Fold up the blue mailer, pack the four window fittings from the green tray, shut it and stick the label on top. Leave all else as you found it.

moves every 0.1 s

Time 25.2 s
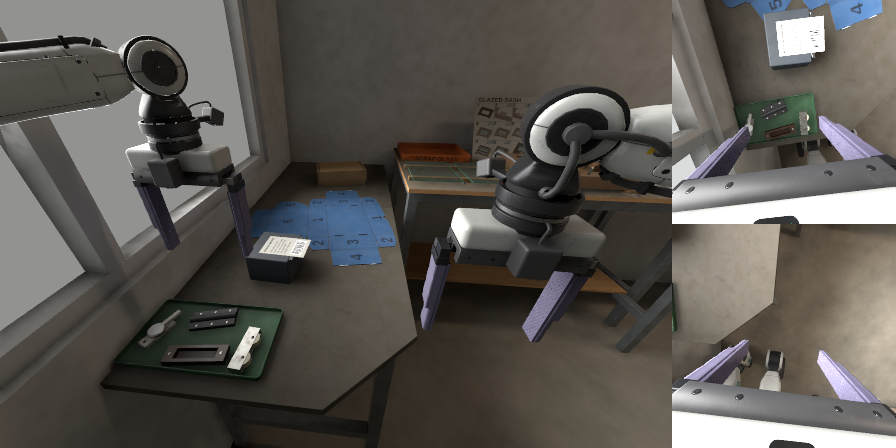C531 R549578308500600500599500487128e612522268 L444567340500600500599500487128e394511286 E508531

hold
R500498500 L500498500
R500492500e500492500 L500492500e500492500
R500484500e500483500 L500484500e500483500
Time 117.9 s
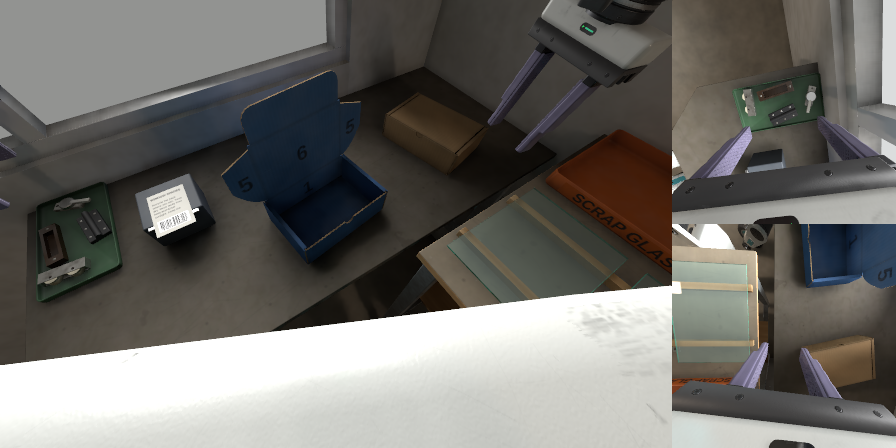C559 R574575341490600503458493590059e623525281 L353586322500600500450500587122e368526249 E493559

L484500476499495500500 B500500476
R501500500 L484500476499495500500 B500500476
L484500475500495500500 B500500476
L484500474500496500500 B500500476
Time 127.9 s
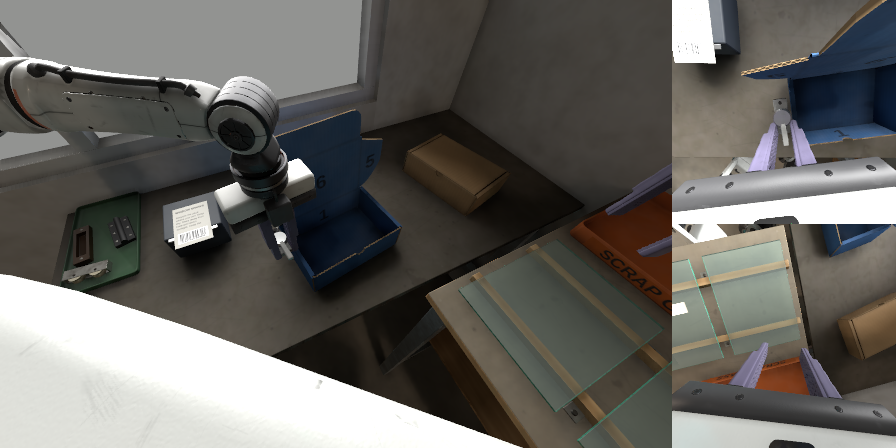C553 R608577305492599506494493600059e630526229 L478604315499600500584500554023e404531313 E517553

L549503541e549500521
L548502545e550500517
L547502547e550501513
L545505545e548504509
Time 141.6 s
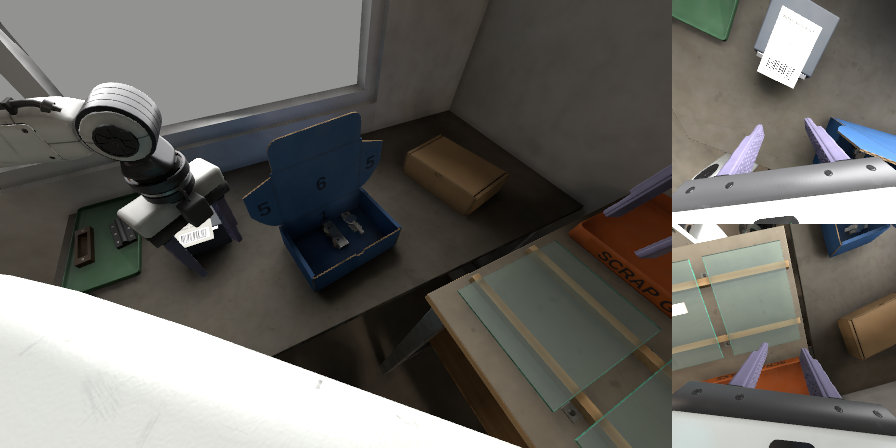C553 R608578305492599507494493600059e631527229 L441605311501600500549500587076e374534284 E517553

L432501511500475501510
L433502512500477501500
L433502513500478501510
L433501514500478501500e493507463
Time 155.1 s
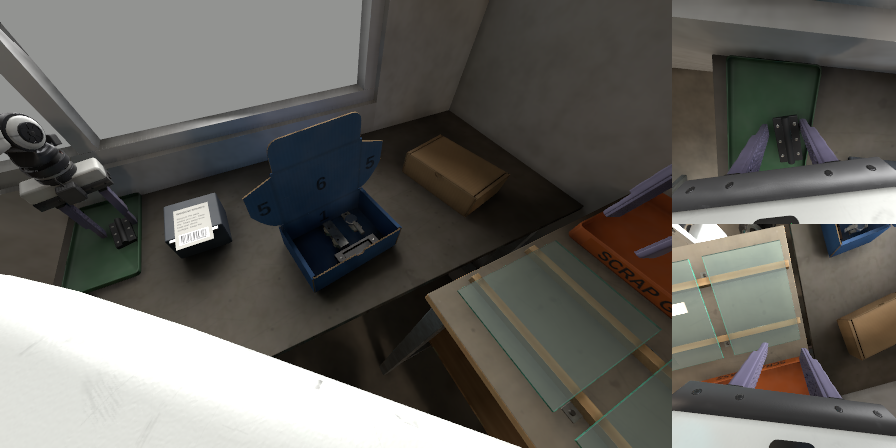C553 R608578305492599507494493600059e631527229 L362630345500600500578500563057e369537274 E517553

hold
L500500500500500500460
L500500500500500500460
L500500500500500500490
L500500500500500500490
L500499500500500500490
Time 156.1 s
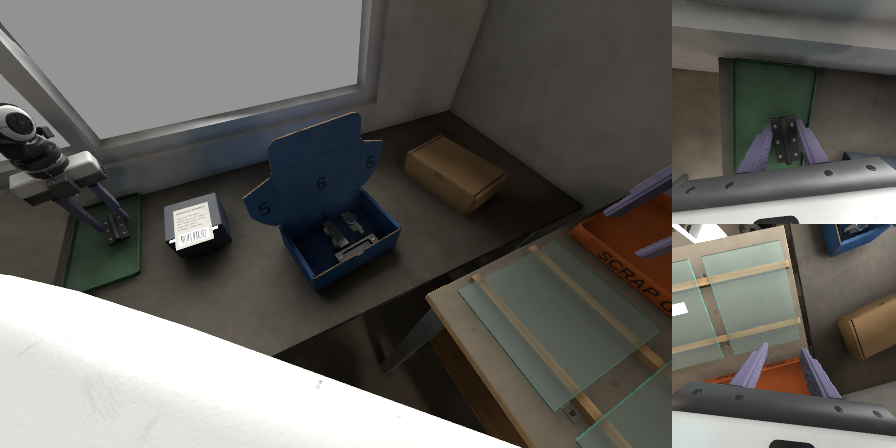C553 R608578305492599506494493600059e631527229 L362623345500600500578500563043e368537272 E517553

L500459500
L500465500
L500480500
hold
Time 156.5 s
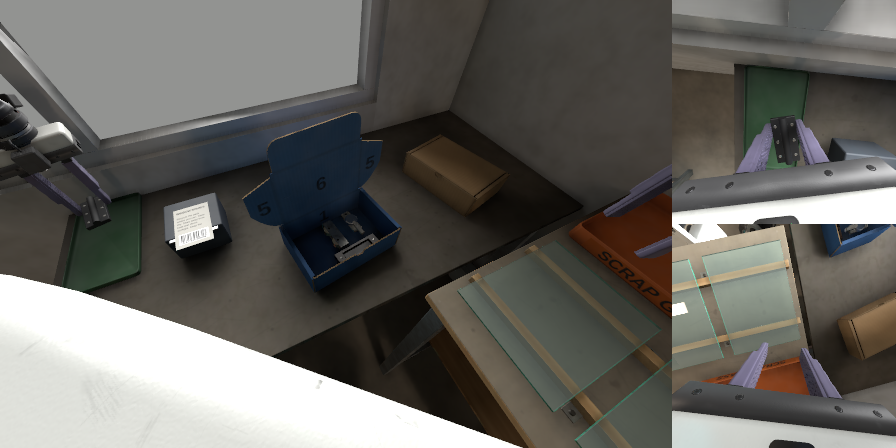C553 R608578305492599506494493600059e631527229 L361609345500600500577500563043e367536270 E517553

hold
L500500500
L502499499
L509496497
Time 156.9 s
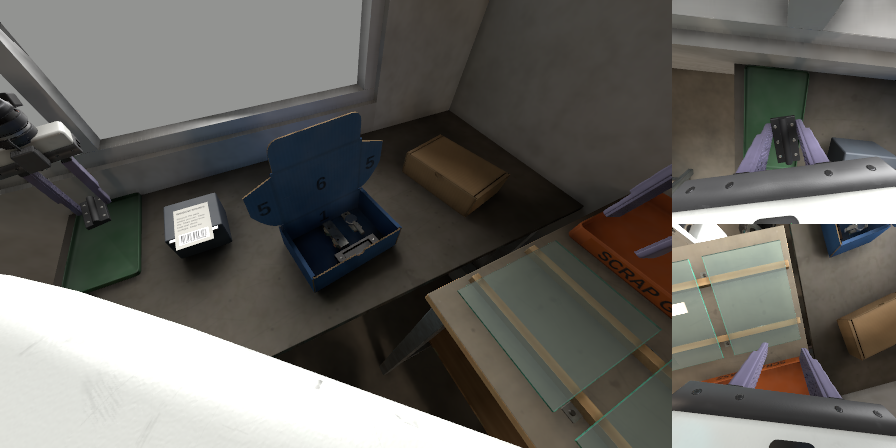C553 R608578305492599506494493600059e631527229 L362609345500600500578500563043e367536270 E517553

L520493493
L536491487500501499500
L550491482
L559494479500502500500
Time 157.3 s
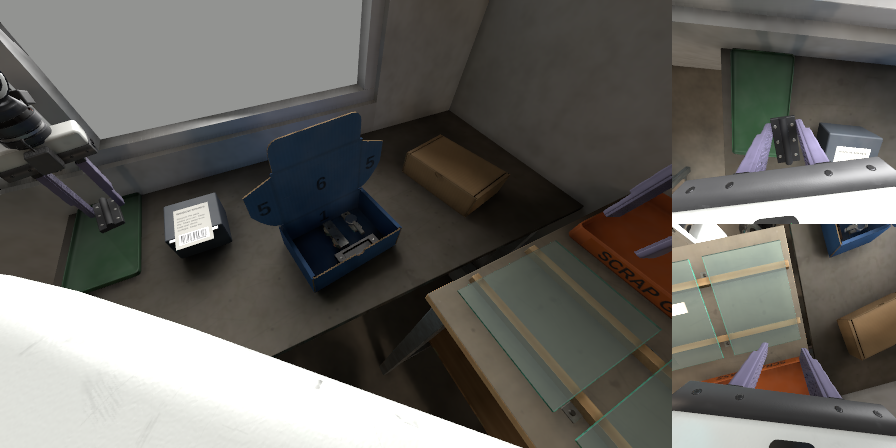C553 R608578305492599506494493600059e631527229 L377606340500600501578500563043e366535265 E517553

L562498478499502500500
L562500478499502499500
L563500478
L563500478499501499500
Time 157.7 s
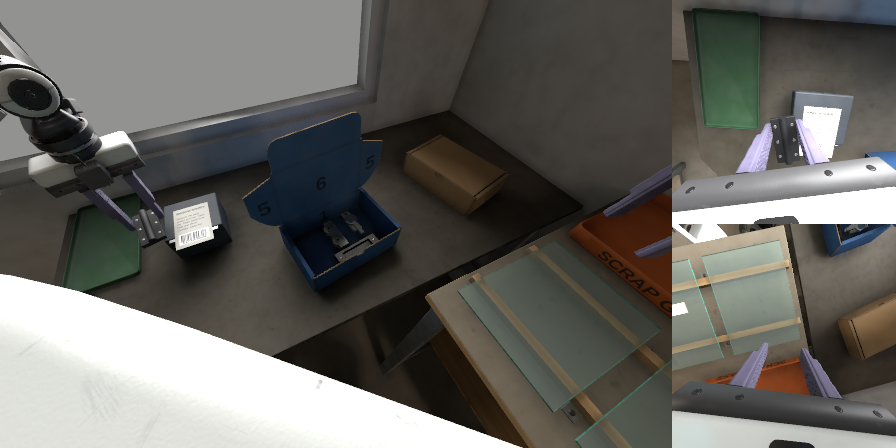C553 R608578305492599506494493600059e631527229 L404605330499600501580500560043e366535265 E517553

L563500478499502499500
L564501477
Re499500500 L564500477499502499500e514500534
L563500479e520499542
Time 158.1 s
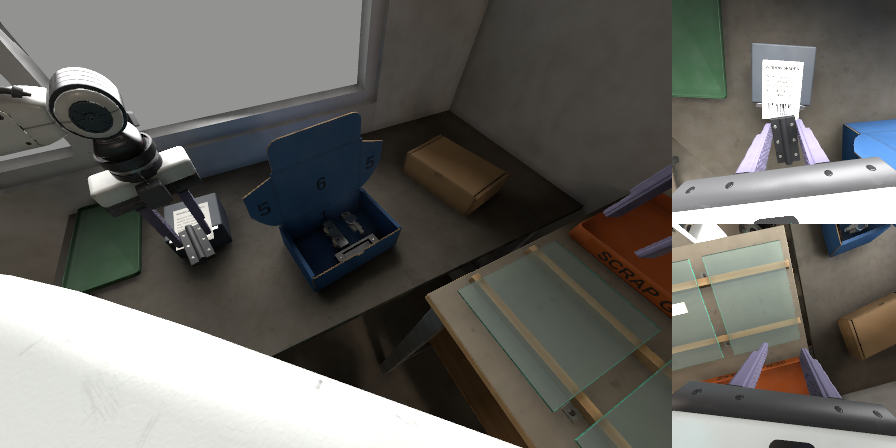C553 R608578305492599506494493600059e631527229 L431605320499600500581501558043e370536278 E517553

L563500480500502499500e527499548
L564500481499502499500e535499550
L564499484499503499500e544499552
L561501493e549499548
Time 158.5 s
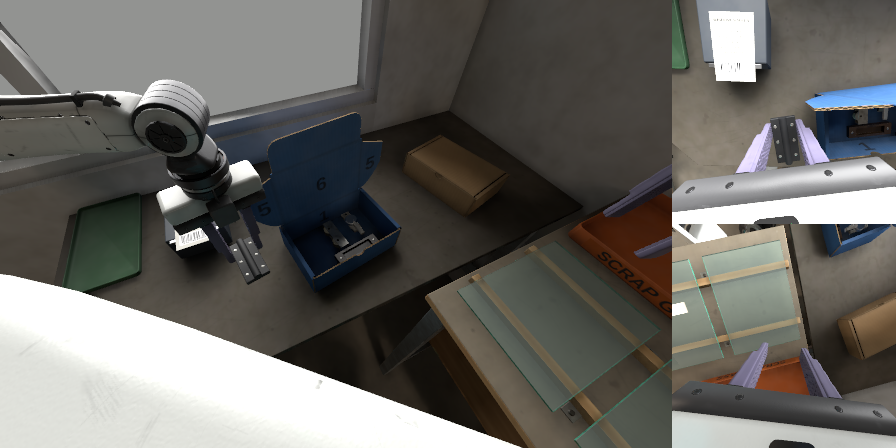C553 R608578305492599507494493600059e631527229 L459605312499600500583501556043e386535300 E517553

L556502504500502499500e551500540
L548503523e545500530
L540505539e537501522
L530513540
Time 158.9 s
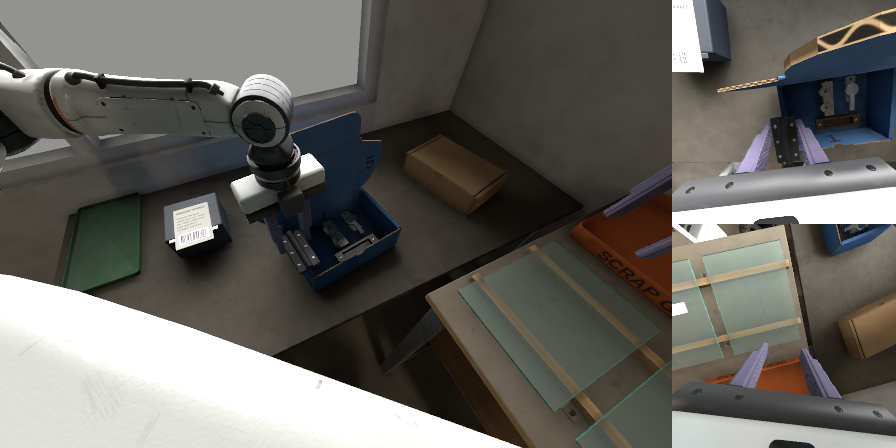C553 R608578305492599506494493600059e631527229 L480606321499600499584501554043e406535314 E517553

L520523533
L510533520
L504539509
L501538503
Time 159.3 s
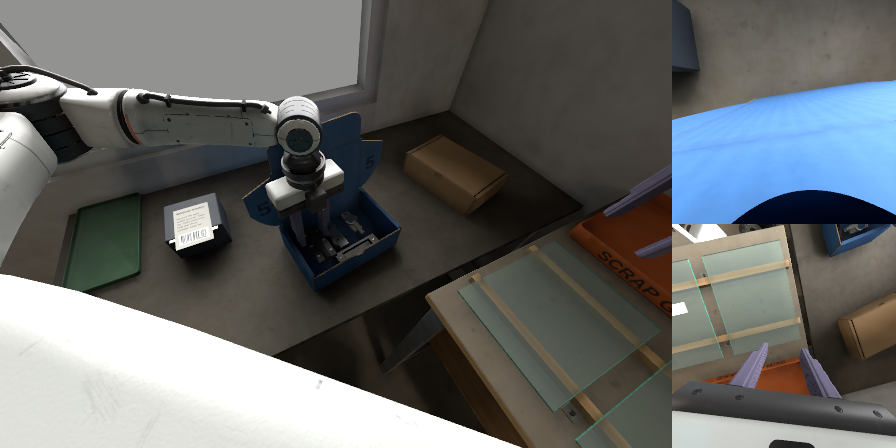C553 R608578305492599507494493600059e631527229 L486620330500600500584501554043e413542317 E517553

L499531501
L499520501
L499511501500500500510
L500505500500500500508e499499500
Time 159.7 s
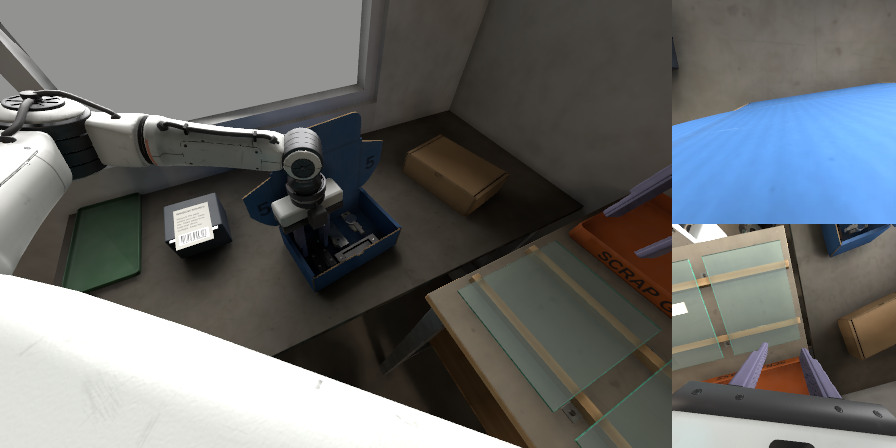C553 R608578305492599507494493600059e631527229 L486630330500600500584500554043e414546317 E517553

Le501496501
hold
hold
hold
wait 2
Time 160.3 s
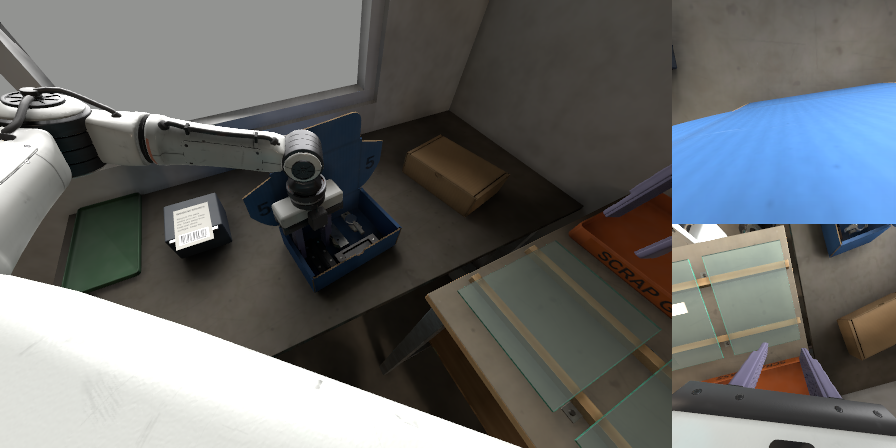C553 R608578305492599506494493600059e631527229 L486630330500600500584500554051e414545317 E517553

L500491500
L500479500
L500465500
L501455499500501500500
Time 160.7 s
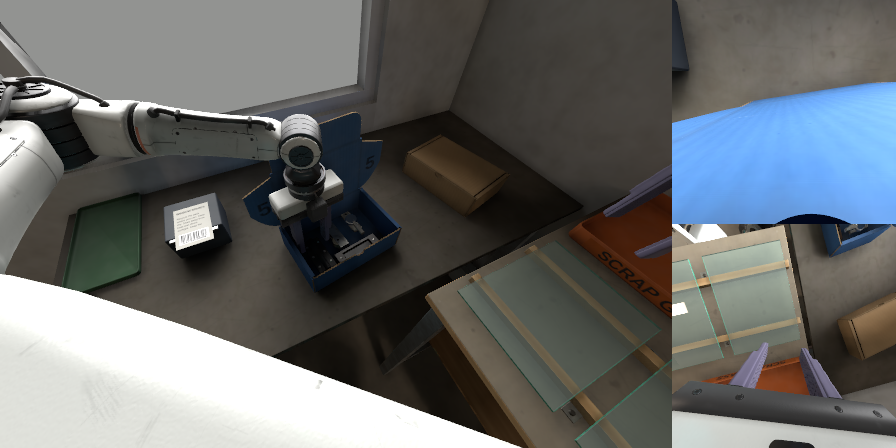C553 R608578305492599506494493600059e631527229 L486621330500600500584500554051e413542317 E517553

L504455493500509500500
L509461487500518500504
Re500500500 L514471480500528500500e512485504
L518480474499536501506e518488506
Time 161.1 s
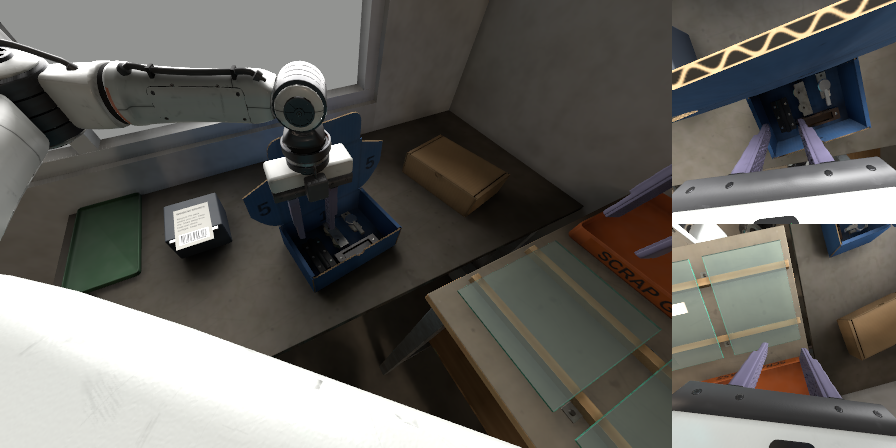C553 R608578305492599506494493600059e631527229 L490604325501600501595499531051e415534318 E517553

L520484473499539501500e519490506
L519486474500537500500
L514489480500528500500
L509492487500518500500
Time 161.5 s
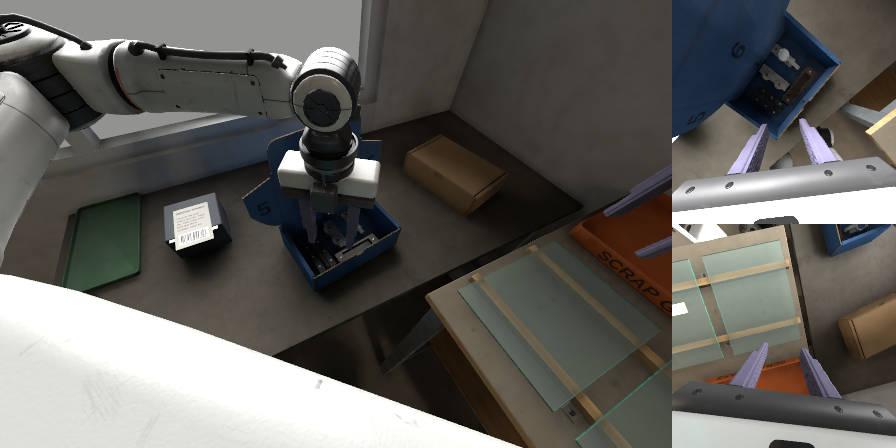C553 R608578305492599506494493600059e630527229 L498598314500600501598500478057e423531320 E517553

L505497493499509500500
hold
hold
hold
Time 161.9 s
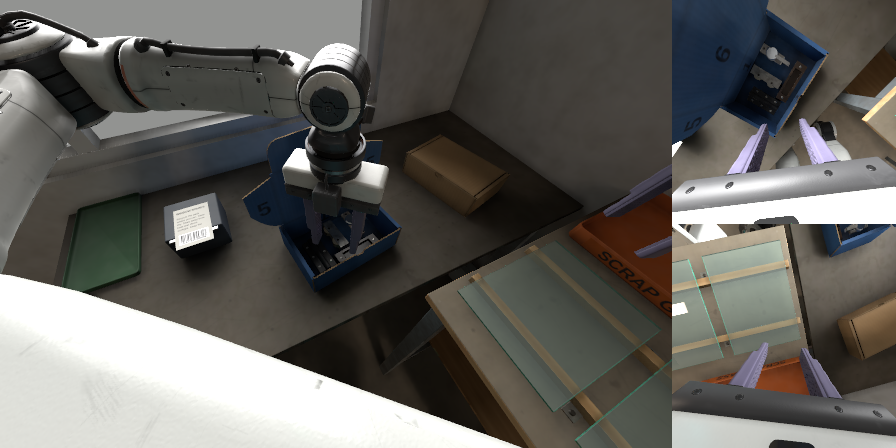C553 R608578305492599506494493600059e631527229 L499597312500600500595500470057e425531321 E517553

B500500503
B500500513
B500500527
R499500501 L499500500 B500500542
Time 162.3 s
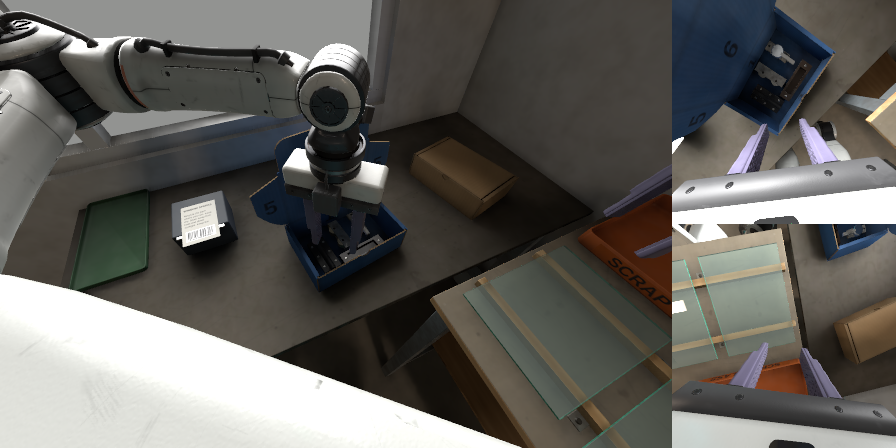C553 R608578305492599507494493600059e630527229 L499597312500600500596500471057e424531321 E517553

L498500500 B500500553
R499500501 B500500562
B500500568
B500500571
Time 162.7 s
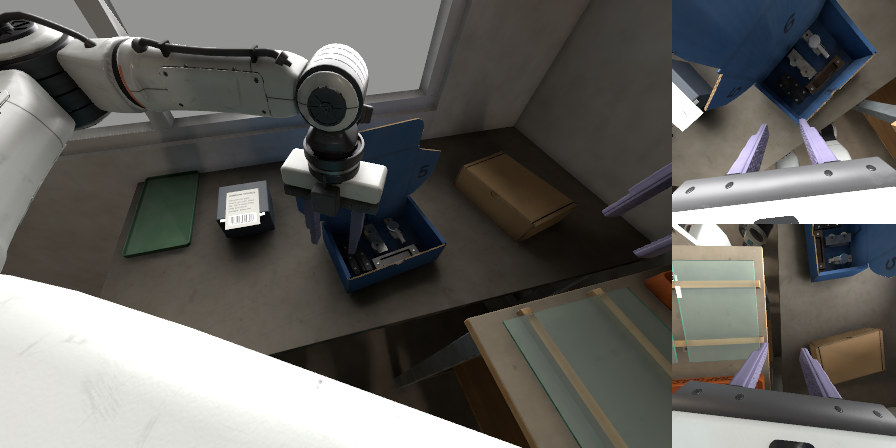C553 R608578305492599506494493600059e630527230 L499597312500600500596500471057e424531321 E517553

B500500572
B500500569
B500500563
R500500500 L500500500 B500500555
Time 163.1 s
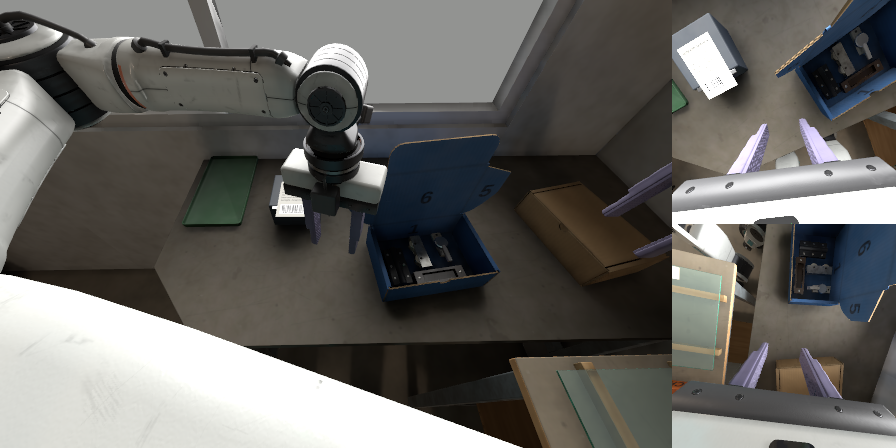C553 R608578305492600506494493600059e631527230 L499597312500600500596500471057e424531320 E517553

B500500544
B500500532
R501500499 L501500500 B500500517
hold
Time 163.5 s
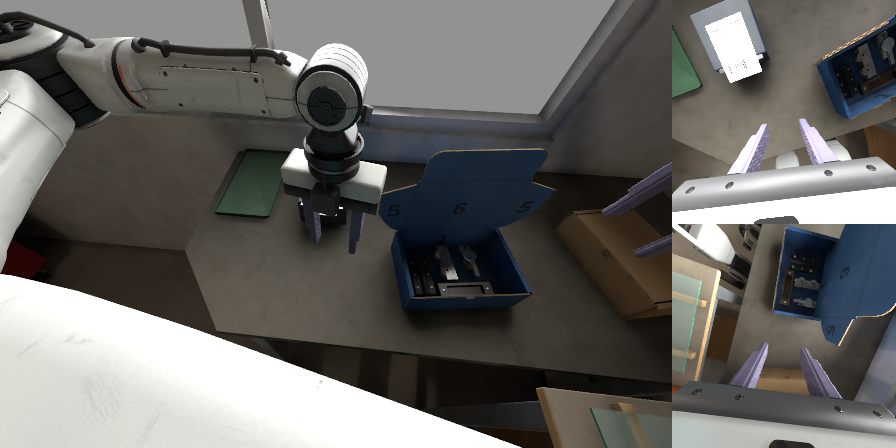C553 R608578305492600506494493600059e631527229 L499597312500600500596500471057e424531320 E517553

R501500499
L501500500
hold
R500500500
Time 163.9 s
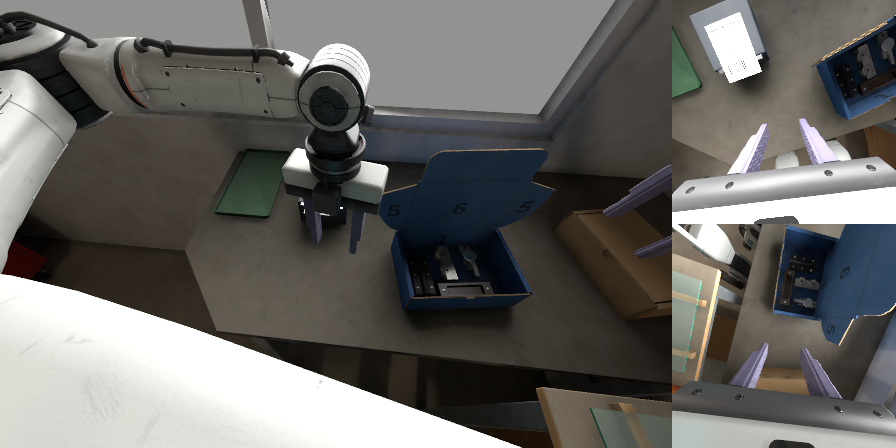C553 R608578305492599507494493600059e631527229 L499597312500600500596500471057e424531321 E517553

hold
hold
R501504507500500501497 L502499504501507499500
R501508516499500502495 L505498508502515498500
R502514528499501504500 L509497514503525497500
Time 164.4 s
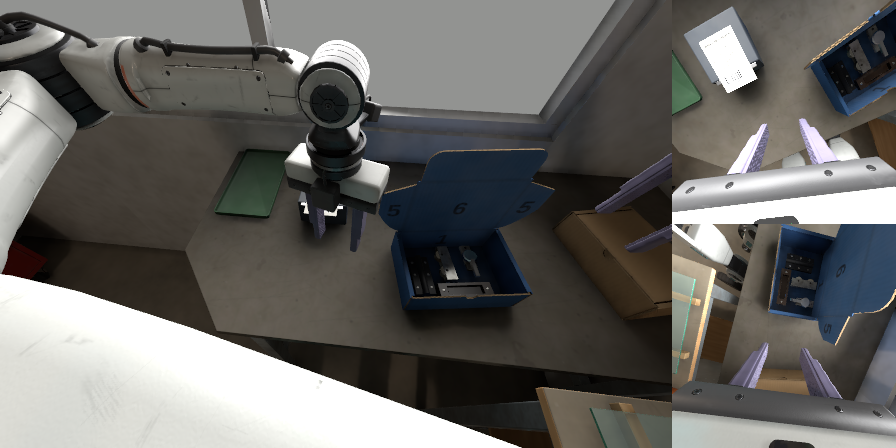C553 R608581310490599505494494600059e630527232 L500597315502600502590499456057e424531321 E517553

R503518538499501505500 L512495519505533496500
R504520544499501505500 L514494521506538495500
R502520544500501505500 L514494521506541495503
R494517537500501504496 L514494521506542495500e495499499
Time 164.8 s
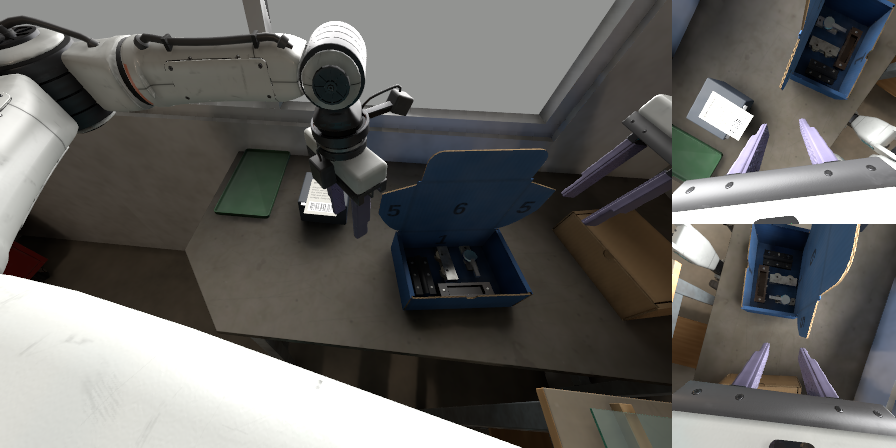C553 R609589328481598503496496600050e623530249 L507594324512599506550499413057e424532320 E517553

R486513527500501503500e484504524 L514494522506540495500
R475507515e491500512 L512494527505535495500
R467502506e497500503 L511496532504527496500
R463500501e499501500 L513498533502515498500
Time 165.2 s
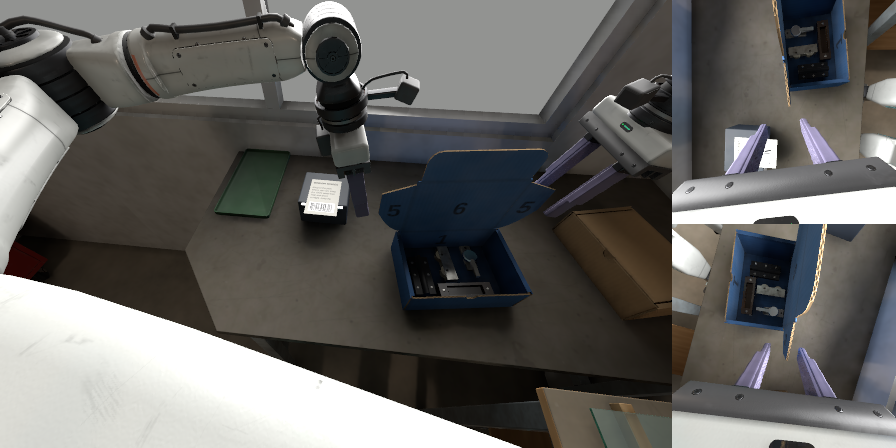C553 R597592333479598503497496600050e618532256 L512592337520598505505504400060e424532320 E517553

R464499499e498498503 L518498531
R473500499 L520500519501501500500
R483500500 L519500508
R491500499 L512500502
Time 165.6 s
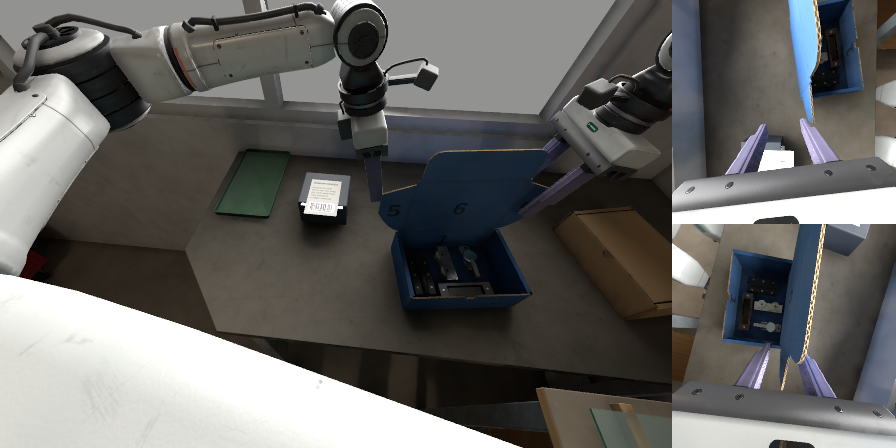C553 R587592333480598504497496600050e617531258 L520592344520598504503504400060e433532322 E517553

hold
R500500500
hold
R500500500500500501466
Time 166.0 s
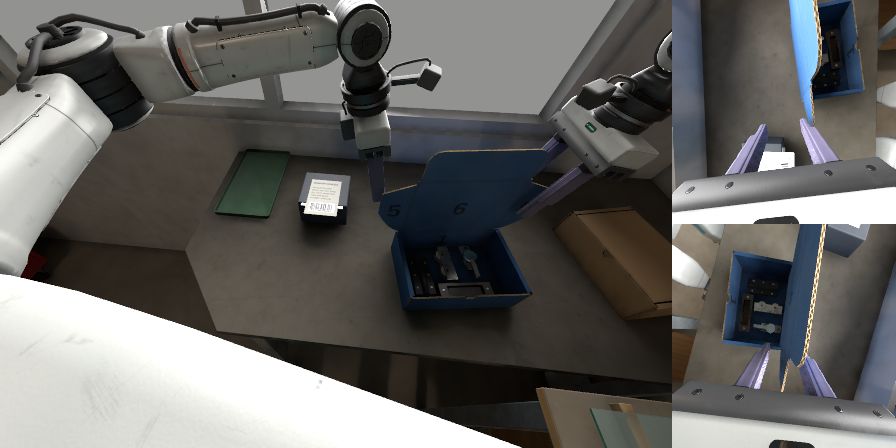C553 R586592333479598503497496600050e617532258 L520592344521598505503504400060e434532322 E517553

R500500500
R501500500
hold
R500500500500500500469
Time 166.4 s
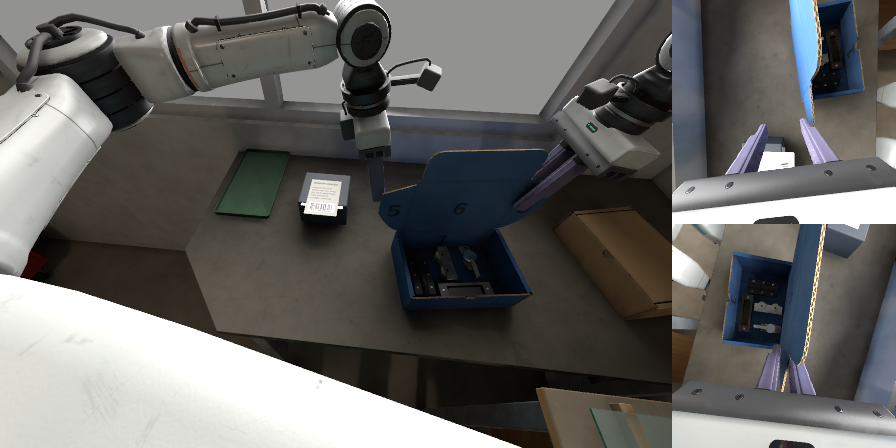C553 R586592333479598504497496600006e617532257 L520592344521598505503504400060e434532322 E517553

hold
hold
hold
R500500500 L500500499
R500500498 L500500495
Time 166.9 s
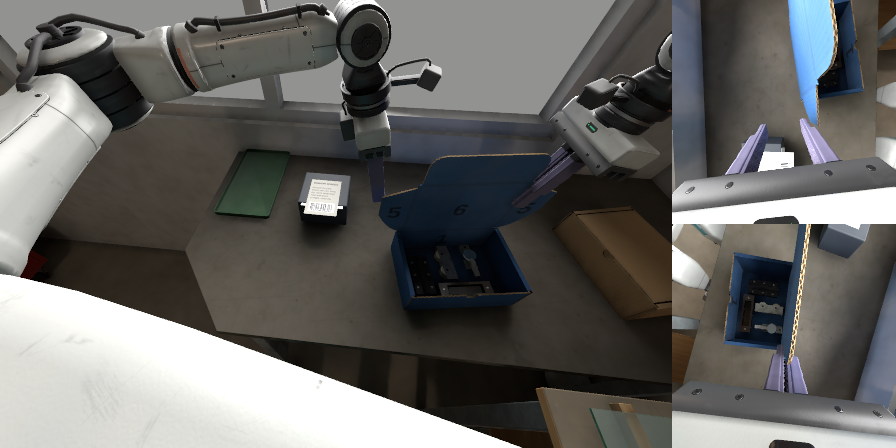C553 R586592333479598503497496600002e617532258 L520592343521598505503504400060e434532322 E517553

R500500497 L504500486
L511500474
R500500499 L522500469
L534501471
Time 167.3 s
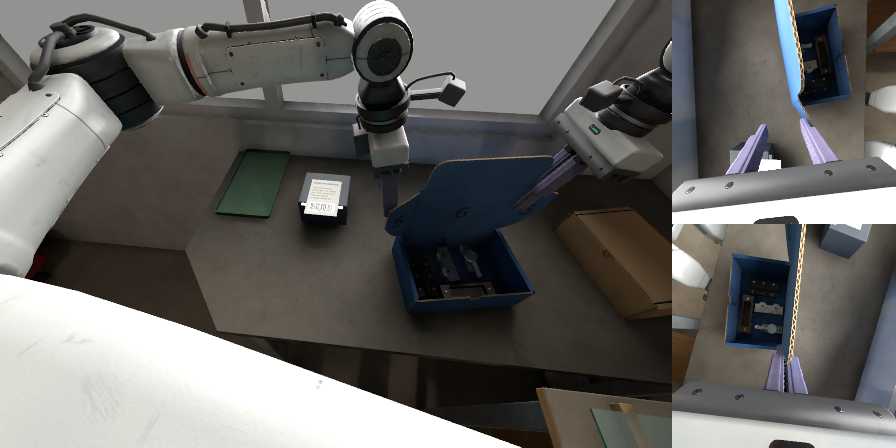C553 R587592332479598504496496600002e618532257 L526592333520598505503505400060e437532322 E517553

L541501479499501499488
L543500491
L536499499500499499460
L526499502500499499460
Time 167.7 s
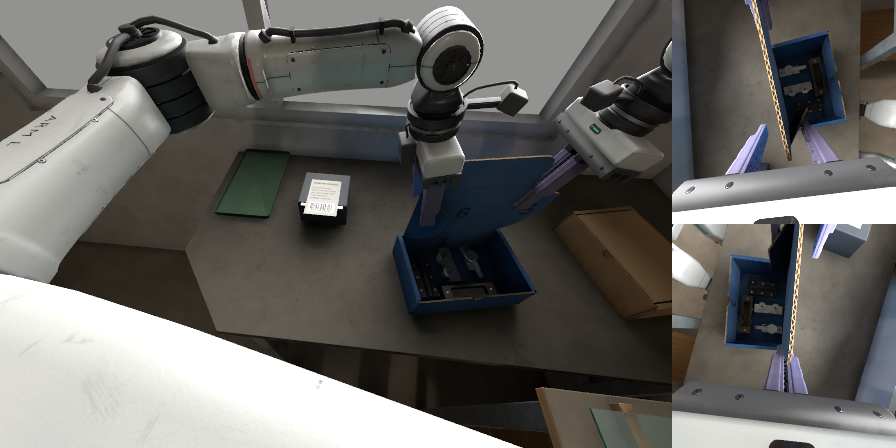C553 R587592332479598503497496600002e618532257 L542592329520598505502504400055e452532321 E517553

L514499503500500499460
L505500502500500499474
hold
hold
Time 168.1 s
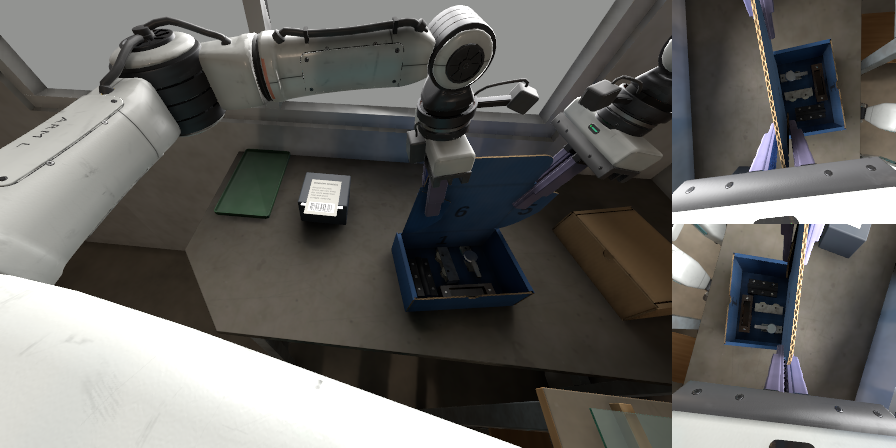C553 R587592332479598503497496600002e617532257 L544592330520598504502504400019e456532321 E517553

L500500501501500499479
hold
hold
L501500501500499500500
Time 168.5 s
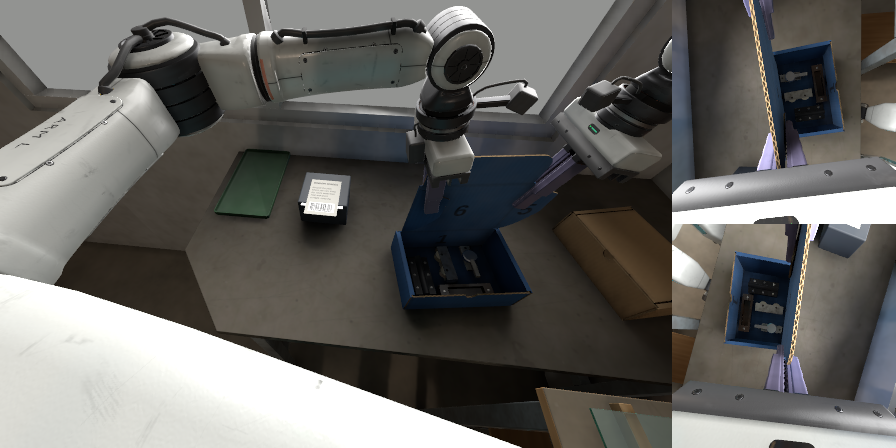C553 R587592332479598504497495600002e618532257 L544592330521598504502504400008e456533321 E517553

hold
R499500499500500500500
hold
hold
R499500500
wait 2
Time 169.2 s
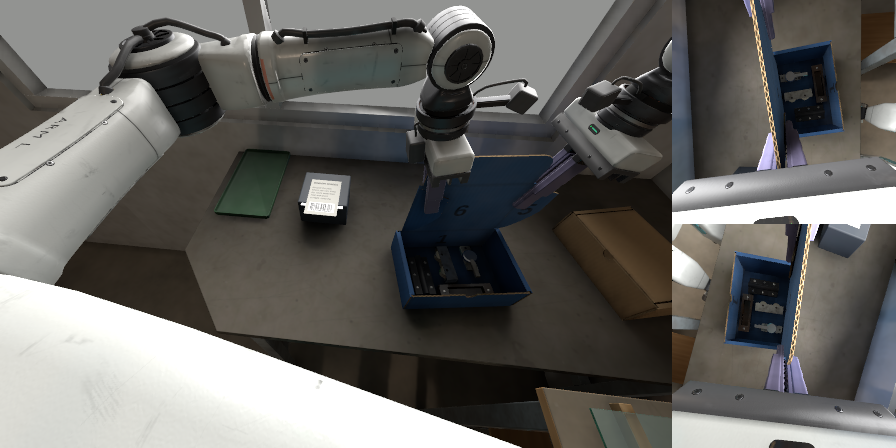C553 R587592332479598504497495600002e618532256 L544592330521598504502504400008e456533321 E517553

R499500500500500500520
hold
hold
hold
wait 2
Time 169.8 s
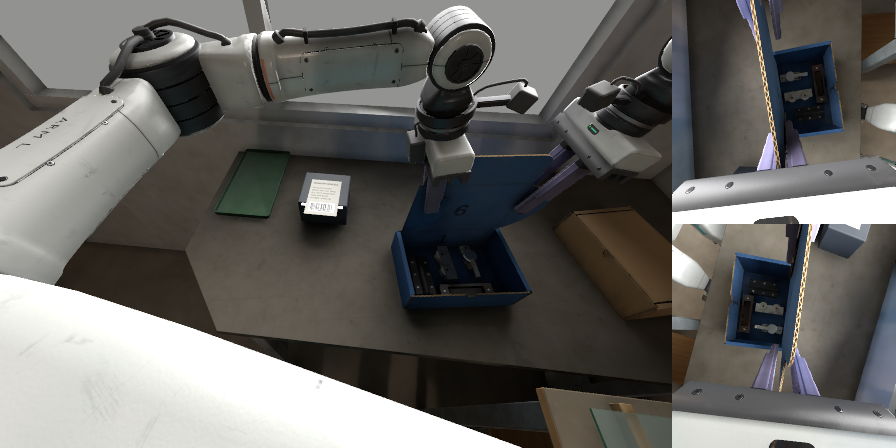C553 R586592332479598504497495600022e618532257 L544592330521598504502504400008e456533321 E517553

R509500500500500500517
R524500500
R538500501500500500514
R547500501
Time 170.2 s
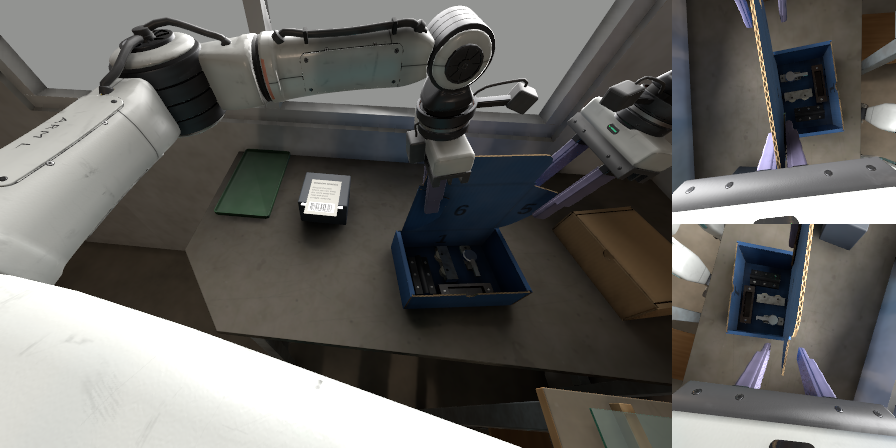C553 R596592332479598504497495600054e619532255 L544592330521598504503504400008e456533321 E517553

R541500508500500500506
R526500519
R510499527500500499500
R499499529
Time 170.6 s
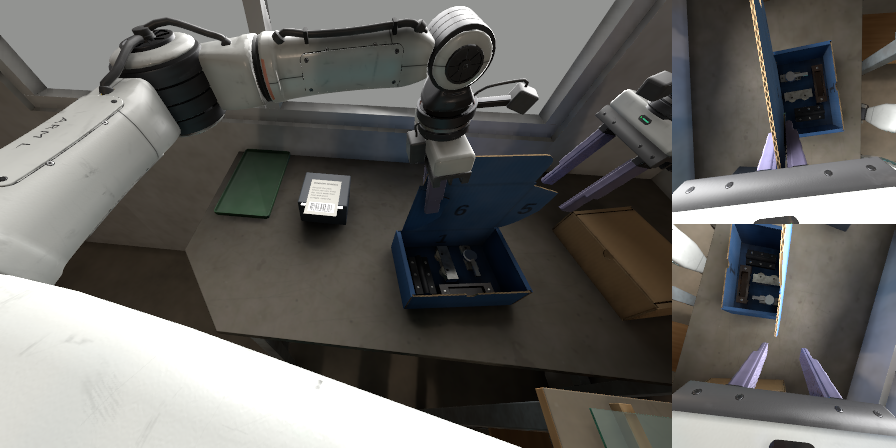C553 R608592339478598503497496600060e612532263 L544592330521598505503504400008e456533321 E517553

R490499522
R480500508e495497506
R478500492e515497485 Le499497501
R481500476
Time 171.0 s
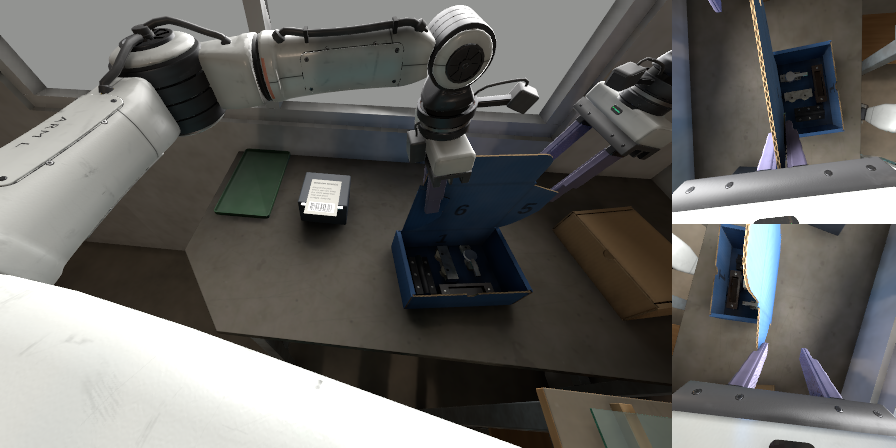C553 R601592343479598504497496600059e609531266 L544592330521598504503504400008e456532321 E517553

R478501468
R467501469
R458500479499500501488
R457500490e500497499
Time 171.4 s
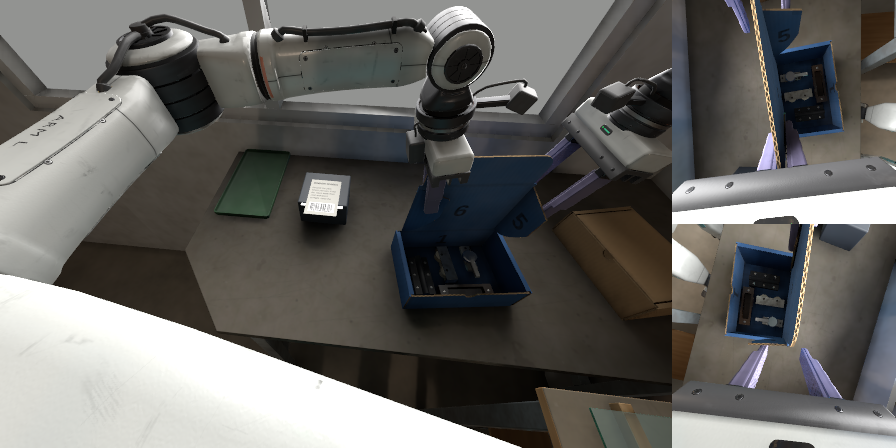C553 R589592331480598504497495600060e619532255 L544592330521598504502504400008e456532321 E517553

R465500498499500501460
R477500502500500501464
R487500503
R495500502
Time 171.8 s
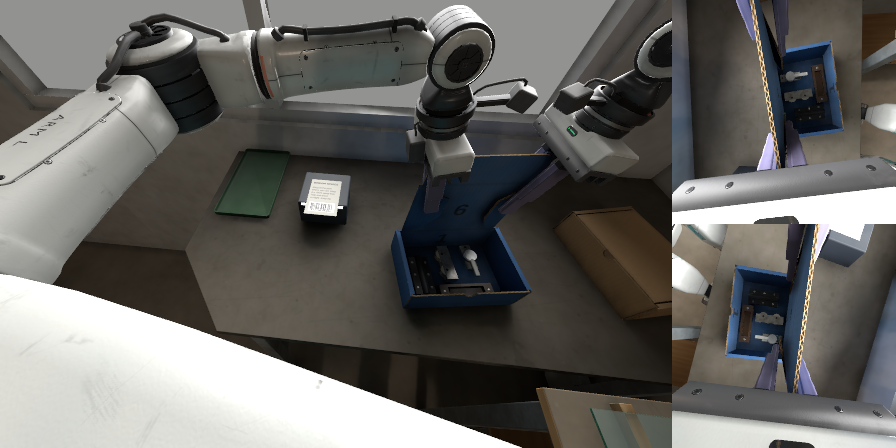C553 R578592331480598504497495600018e617531257 L544592330520598504503504400008e456532321 E517553

hold
R500500500
R500500500500500501482
hold
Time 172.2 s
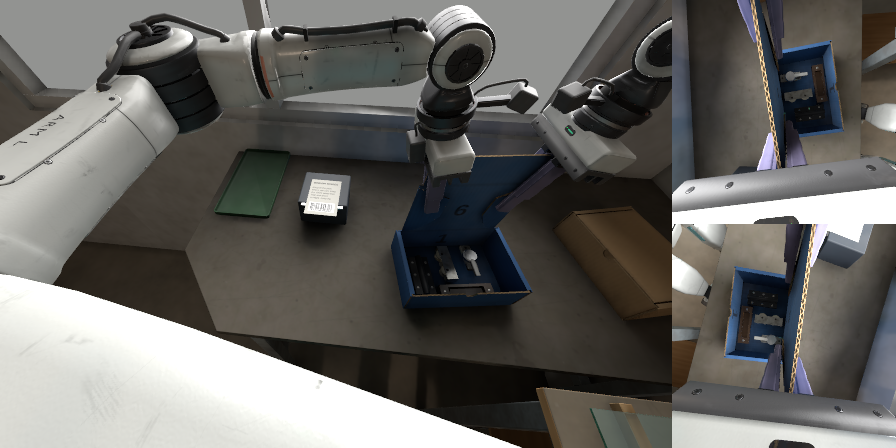C553 R578592331479598504497495600009e617531258 L544592330520598505502504400008e456532321 E517553

hold
hold
hold
R500500500500501500500
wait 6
L500500495500499500522
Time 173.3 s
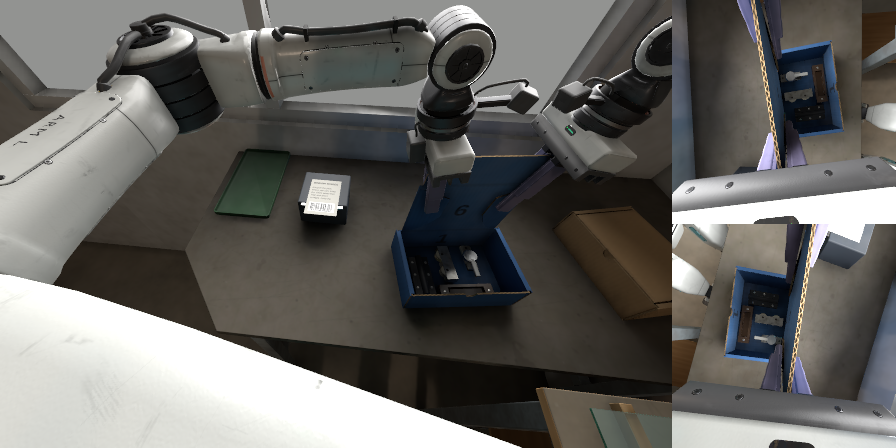C553 R578592331479598504496496600008e617531258 L544592330520598505502504400008e456532321 E517553

L500500490500499500540
L501500484500500500540
L501501481499501500540
L502501482499501500540
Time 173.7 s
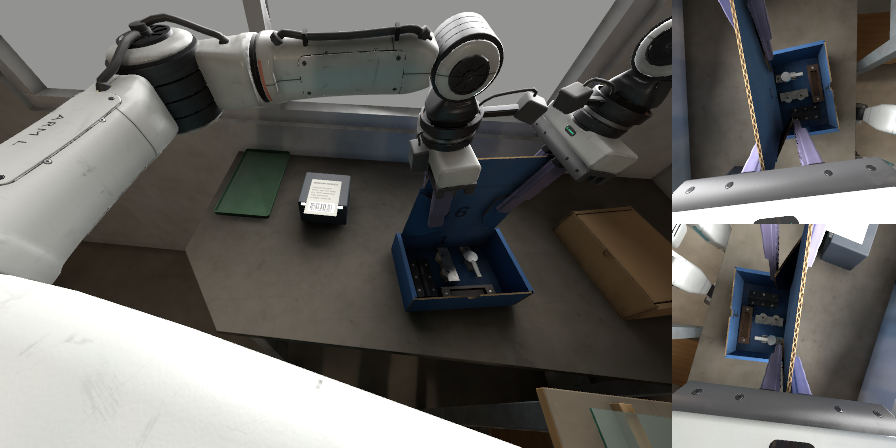C553 R578592331479598503495496600008e617531258 L544592324520598505503505400044e456532321 E517553

L499500489499500500540
L489500496
L478501500499501499500
L468508497499501497500e461505505
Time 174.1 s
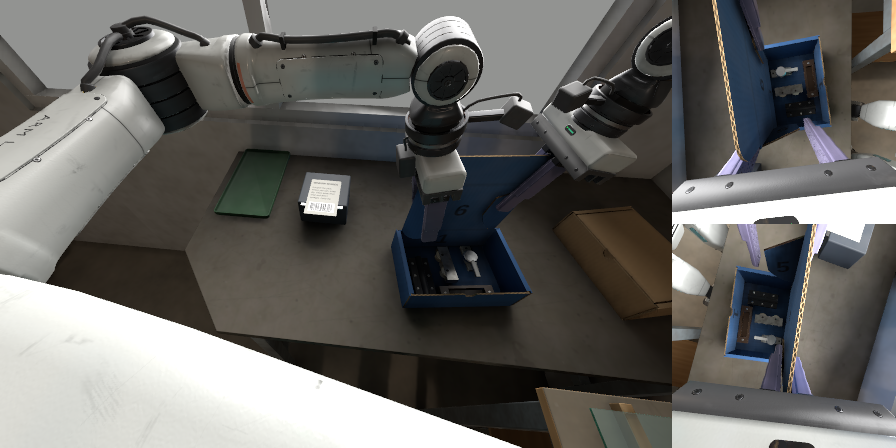C553 R578592331479598503497496600008e616531258 L538593323522598505502504400073e451533322 E517553

R499500500 L465517492499500495497
L478532486498500490500
L495544481496501487500
L504542486497501490500
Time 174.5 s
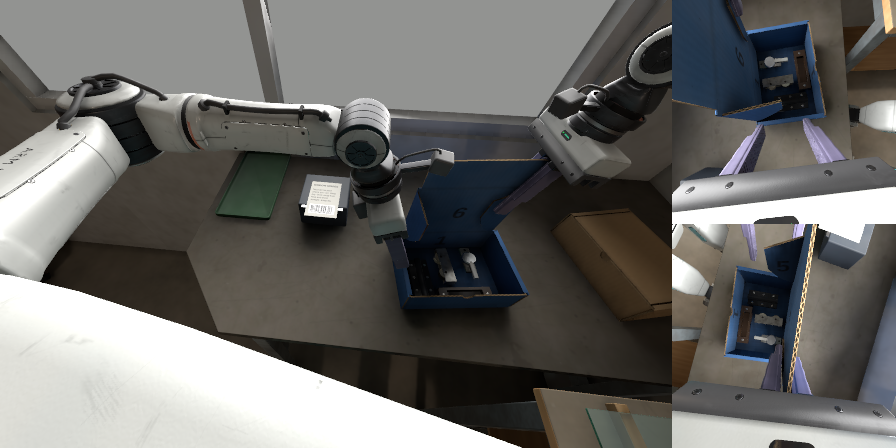C553 R578594331479598503497496600008e617532258 L531610316536593501502500400070e432544321 E517553

L505534492
L504521497
L502510500
L500508500
